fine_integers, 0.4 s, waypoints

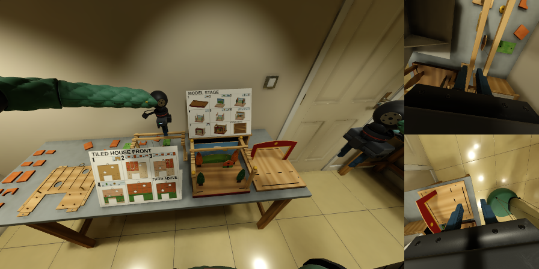R 435 -622 292, 0 0 -100, -100 0 0, 40. L 776 146 210, 0 0 -100, 100 0 0, 21. Base. Camera 144 -12 721, 76 -7 -65, -9 -100 0
43463,-62171,29204,-22212,22167,8,4000,77565,14602,21049,-22233,-22168,53,2093,0,0,0

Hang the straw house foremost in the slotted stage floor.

43493,-62127,29228,-22219,22169,-6,4000,77590,14618,17372,-22282,-22130,58,2093,2,-1,1
